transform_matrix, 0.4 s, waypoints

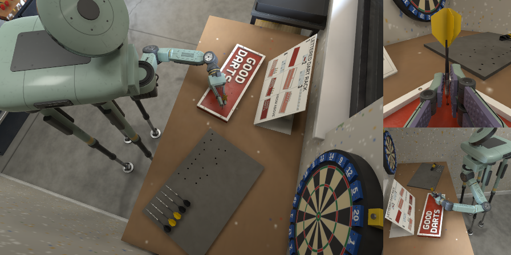R 599 -57 72, 12 -97 -19, -99 -13 0, 8. Base. Camera 406 -584 1096, 2 37 -93, 99 -11 -3
matrix: 0.028 -0.992 0.122 0.599 -0.184 -0.125 -0.975 -0.057 0.983 0.004 -0.186 0.072; gripper: 0.008
base: 0.000 0.000 0.000

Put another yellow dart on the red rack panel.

matrix: 0.026 -0.992 0.123 0.599 -0.183 -0.126 -0.975 -0.057 0.983 0.003 -0.185 0.071; gripper: 0.018
